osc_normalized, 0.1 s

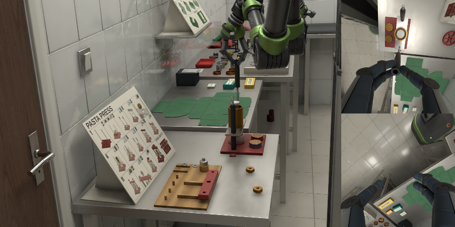R 62 -678 1111, 0 0 -100, 51 86 0, 64, tips 0 -41 145, 12 40 147, -12 40 147. L 290 -270 1105, -5 -4 -100, 100 0 -5, 7, tips 0 11 144, 12 -13 145, -12 -14 146. Base. Camera 37 1556 1522, 26 -91 -32, -96 -26 -7

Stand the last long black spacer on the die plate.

[0.000, 0.000, 0.000, 0.000, 0.000, 0.000, -0.01, 0.000, 0.000, 0.000, 0.000, 0.000, 0.000, 0.000, 0.000, 0.000, 0.000, 0.000, -0.044, 0.000, 0.000, 0.000, 1.00, 0.000, 0.000, 0.000, 0.000, 0.000, 0.000, 0.000, 0.000, 0.000, 0.000, 0.000, 0.000]
